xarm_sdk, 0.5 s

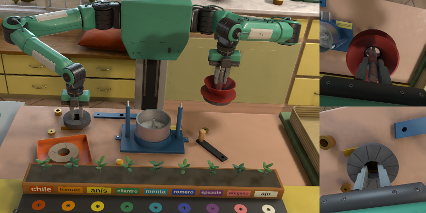R 488 -326 824, 0 0 -100, -1 100 0, 24. L 552 242 1068, -1 0 -100, 0 100 0, 22. Base. Camera 1823 -74 1791, -83 6 -56, 3 100 6
right.set_servo_cartesian([487.9, -326.1, 824.0, -179.8, 0.1, -179.5])
right.set_gripper_position(183)
left.set_servo_cartesian([551.9, 242.3, 1068.2, 179.8, -0.5, 179.8])
left.set_gripper_position(171)
base.move(0.0, 0.0, 0.0)

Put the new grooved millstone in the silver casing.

right.set_servo_cartesian([487.4, -324.0, 932.4, -179.8, 0.3, -179.4])
right.set_gripper_position(216)
left.set_servo_cartesian([550.9, 242.2, 1071.7, 179.8, -0.4, 179.8])
left.set_gripper_position(0)
